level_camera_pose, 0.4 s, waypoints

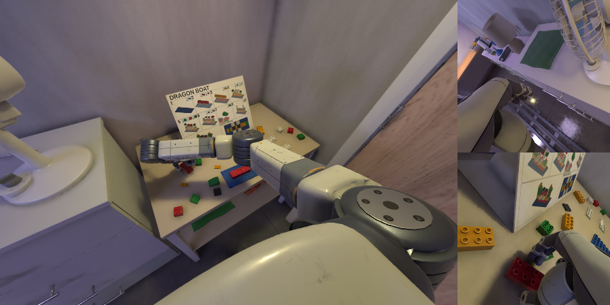R -202 575 433, 0 100 0, 65 0 76, 45, tips 15 17 124, 24 77 126, 6 76 126, -10 41 66, -21 39 60. L -344 80 41, -1 100 -6, 100 2 4, 96, tips 15 12 123, 21 -106 124, 4 -106 125, -13 -107 122, -28 -104 102. Base. Head -29 48. Camera 602, 0 74 67, 100 0 0
R450644358500600500565500576045t500500500i500500500m500500500r500500500l500500500 L414520260499600494600502504096t500500500i500500500m500500500r500500500l500500500 B500500500 E500500

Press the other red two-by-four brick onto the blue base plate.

R450645358500600500565500576031t500507500i500490500m500491500
